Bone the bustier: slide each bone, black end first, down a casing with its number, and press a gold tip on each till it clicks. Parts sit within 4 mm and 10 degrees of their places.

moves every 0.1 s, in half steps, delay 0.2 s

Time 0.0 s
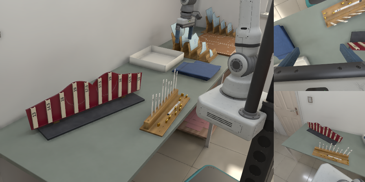C527 R572609628501600500429500430110e621511561

hold
B500500502
B500500506
B500500513
B500500523
B500500532
R498500499 B500500540
R498500499 B500501548
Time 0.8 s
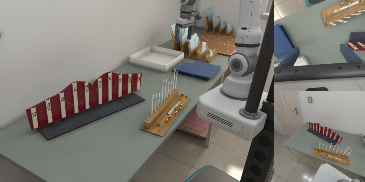C527 R570609626501600500430500429110e621511561

B500501557
B501501565
B501502572
R498500499 B501502579
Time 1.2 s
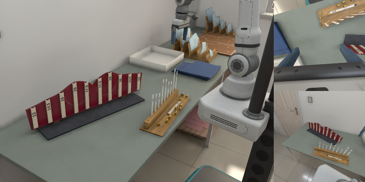C527 R563609620501600500436500423110e619511559

B500502587
R501500498 B500503594
B501504599
B501504604
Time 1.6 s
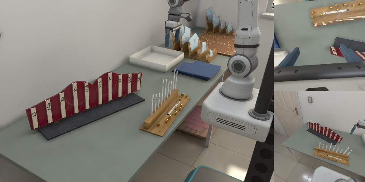C527 R551609607501600500449500414110e617511556

B501505607
B500506608
R500500500500498500500 B499506615
R503498499 B501509617
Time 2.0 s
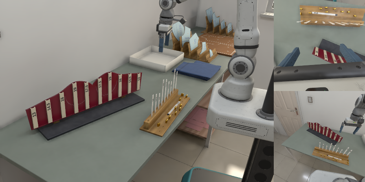C527 R538609587501600500468501405110e613511551

B501510616
B499507619
B501511618
B504515612
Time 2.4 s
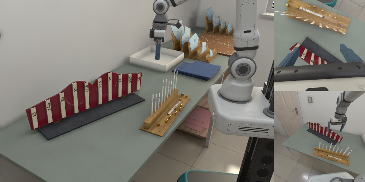C527 R529610560501600501494501400110e611511545

B501511606
B500510609
B505516601
B504514594
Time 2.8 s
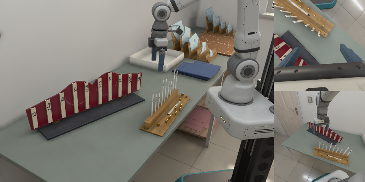C527 R528610529501600501522501402110e611511538

B500509588
B501513588
B501517582
B498513581
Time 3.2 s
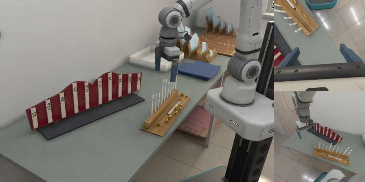C527 R534609503500600501547500412110e612511530

B499514583
B501518573
R500506483 B498516564
B497514562
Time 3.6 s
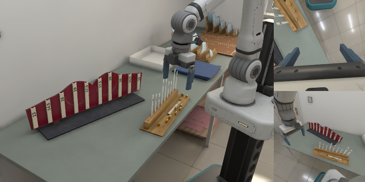C527 R544609481500600500564500424110e614511523

B498518557
B497518551
R499500497500502500500 B495517549
B497519543
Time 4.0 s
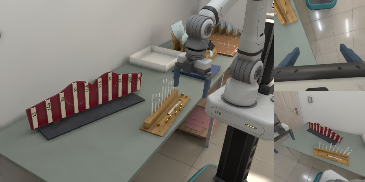C527 R553609465500600501575501434110e616511519

R499502496 B497520535
B496519529
B497520523
B498520516
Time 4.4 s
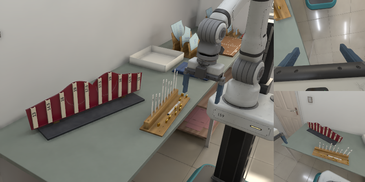C527 R560609457500600501581501441110e617511518

B500520510
B505520506
R499498504 B513521501
B520520491
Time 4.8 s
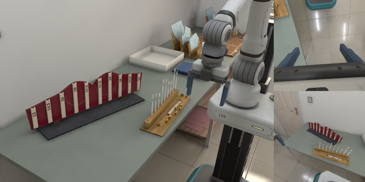C527 R563609454500600501583501444110e618511517

B526518483
B531518482
B537517482
B542517482
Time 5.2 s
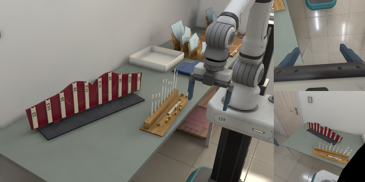C527 R561609445500600501585501447110e615511509

B545516482
B548515482
B551515482
B552514482
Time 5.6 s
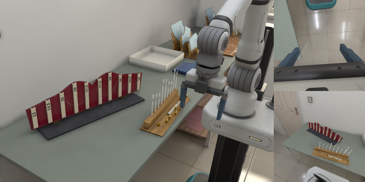C527 R552609430500600501585501447110e605511494

B552513482
B552512482
B550512482
B548511482
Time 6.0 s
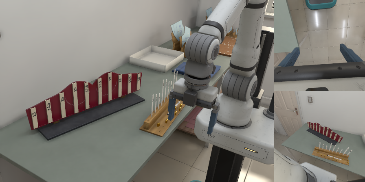C527 R541609412500600501585500447110e594511476

B544511482
B540510482
B535510482
B530510482
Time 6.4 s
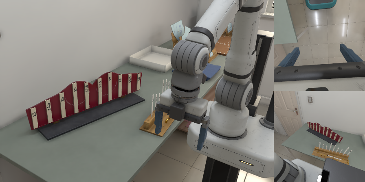C527 R530609394500600501585500447110e583511458

B524509482
B518509481
B511509481
hold
